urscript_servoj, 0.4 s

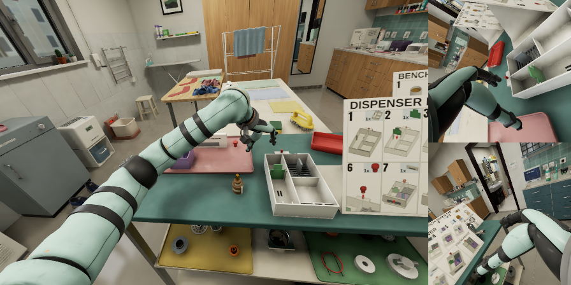R joints -33 54 100 140 -118 86 -105, 297 -469 292, 83 39 -38, 42 -91 -1, 81, tips 13 -10 103, 18 89 104, 3 90 105. L joints 81 44 -36 87 90 -93 27, 650 111 121, 18 12 -98, -68 73 -4, 78, tips 12 6 105, 20 -85 106, 6 -84 106. Torso joints 156. Base. Head 25 21. Camera 208 39 436, 73 40 -55, 42 -90 -11
servoj([-0.5729, 0.9387, 1.7499, 2.4516, -2.0548, 1.4941, -1.8373]) # right
rq_move(0) # right
set_thumb([0.013, -0.010, 0.103]) # right
set_index([0.018, 0.089, 0.104]) # right
set_middle([0.003, 0.090, 0.105]) # right
servoj([1.4214, 0.7731, -0.6327, 1.5266, 1.5676, -1.6223, 0.4787]) # left
rq_move(9) # left
set_thumb([0.012, 0.006, 0.105]) # left
set_index([0.020, -0.085, 0.106]) # left
set_middle([0.006, -0.084, 0.106]) # left
set_torso([0.156])
set_base([0.000, 0.000, 0.0000])
set_head([0.4436, 0.3687])

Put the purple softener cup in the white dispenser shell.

servoj([-0.5735, 0.9391, 1.7498, 2.4515, -2.0557, 1.4943, -1.8369]) # right
servoj([1.3170, 1.0067, -0.5642, 1.6152, 1.6652, -1.6488, 0.7872]) # left
rq_move(0) # left
set_thumb([0.012, 0.011, 0.103]) # left
set_index([0.020, -0.090, 0.104]) # left
set_middle([0.006, -0.089, 0.105]) # left
set_base([0.000, 0.000, 0.0001])
set_head([0.4412, 0.3688])
